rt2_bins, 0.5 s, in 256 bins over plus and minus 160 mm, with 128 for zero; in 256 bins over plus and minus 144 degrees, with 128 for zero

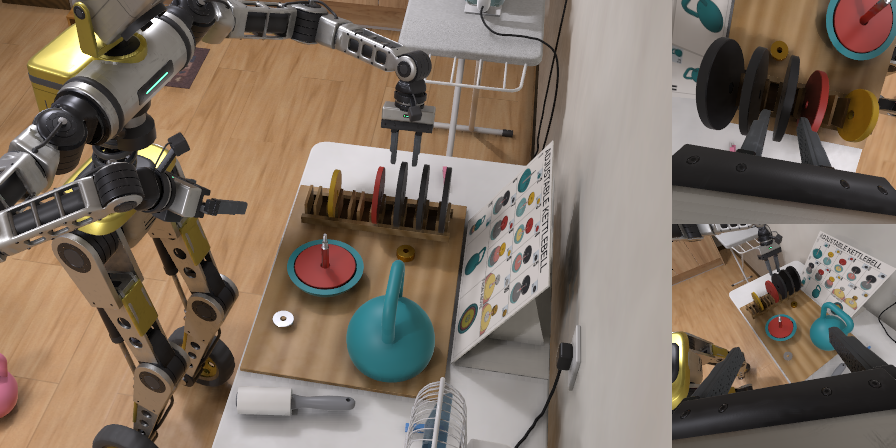R 352 -211 1185, 28 75 -60, 96 -24 13, 110. L 502 322 914, 8 -31 -95, -97 -23 0, 36. Base. Camera 998 -1165 2204, -29 66 -69, 91 41 0

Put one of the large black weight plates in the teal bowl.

0 128 128 128 128 128 128 0 130 119 102 128 128 128 172 128 128 128
